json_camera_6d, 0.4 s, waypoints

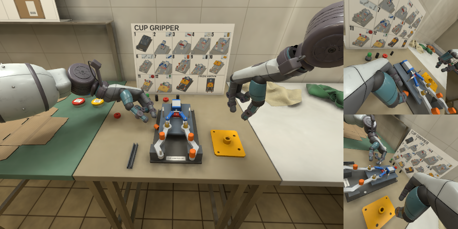R 204 -12 479, 0 80 60, -48 -53 71, 11, tips 21 36 153, 23 79 155, 8 55 93. L -84 4 570, 64 74 -18, -54 28 -79, 10, tips 21 -36 153, 24 -79 155, 9 -54 93. Base. Camera 389, 0 -80 -60
{"right": {"position": [0.204, -0.012, 0.479], "rotation": [-0.880, 0.282, -0.383, -0.476, -0.525, 0.706], "gripper": 0.011, "thumb": [0.021, 0.036, 0.153], "index": [0.023, 0.079, 0.155], "middle": [0.008, 0.055, 0.093]}, "left": {"position": [-0.084, 0.004, 0.570], "rotation": [0.540, -0.609, -0.581, -0.541, 0.278, -0.794], "gripper": 0.010, "thumb": [0.021, -0.036, 0.153], "index": [0.024, -0.079, 0.155], "middle": [0.009, -0.054, 0.093]}, "base": [0.000, 0.000, 0.000]}

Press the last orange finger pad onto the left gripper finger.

{"right": {"position": [0.204, -0.012, 0.479], "rotation": [-0.880, 0.282, -0.383, -0.476, -0.525, 0.706], "gripper": 0.011, "thumb": [0.021, 0.036, 0.153], "index": [0.023, 0.080, 0.154], "middle": [0.008, 0.055, 0.092]}, "left": {"position": [-0.071, 0.026, 0.570], "rotation": [0.541, -0.609, -0.581, -0.541, 0.277, -0.794], "gripper": 0.010, "thumb": [0.021, -0.037, 0.153], "index": [0.024, -0.079, 0.155], "middle": [0.009, -0.054, 0.092]}, "base": [0.000, 0.000, 0.000]}
